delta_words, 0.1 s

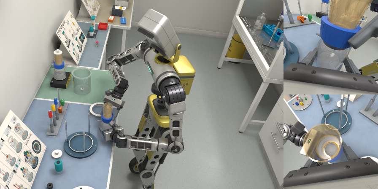R -63 1128 1152, -31 78 -54, -87 0 50, 70. L -63 1212 1147, -44 36 82, 88 0 47, 79. Base. Camera 2048, 8 63 77, 99 -12 0

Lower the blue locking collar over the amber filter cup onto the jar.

R near 1 cw 9 close 7 L down 1 tipaway 0 close 8 B500500500
